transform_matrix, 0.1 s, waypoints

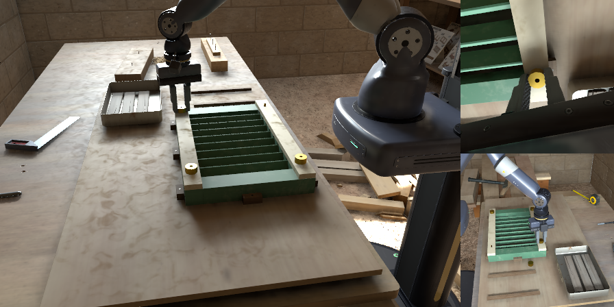R 547 -210 95, -1 0 -100, 98 18 -1, 23. Base. Camera 564 835 520, -13 -87 -48, -99 15 0
matrix: -0.181 0.983 -0.006 0.547 0.983 0.181 0.003 -0.210 0.004 -0.005 -1.000 0.095; gripper: 0.023
base: 0.000 0.000 0.000

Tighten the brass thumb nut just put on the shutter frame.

matrix: 0.102 0.995 -0.006 0.547 0.995 -0.102 0.005 -0.210 0.004 -0.006 -1.000 0.095; gripper: 0.000
base: 0.000 0.000 0.001
